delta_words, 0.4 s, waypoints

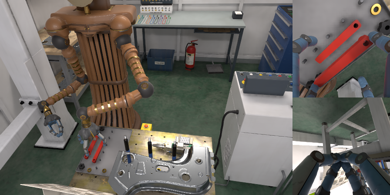R -767 1239 1143, 51 58 -64, 74 -67 -2, 6, tips 0 -14 178, 11 -2 179, 1 11 178, -11 -1 179. L -439 1142 961, 0 100 0, -18 0 -98, 179, tips 0 94 180, 84 -4 182, 0 -104 177, -81 0 182. Base. Camera 1233, -3 62 79, 100 5 0

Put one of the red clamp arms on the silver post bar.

R right 1 tipaway 1 tipleft 1 close 6t500501499i496499498m500496498r504501498 L up 70 ccw 17 close 14t500485502i500500500m500521504r500500500 B500500500
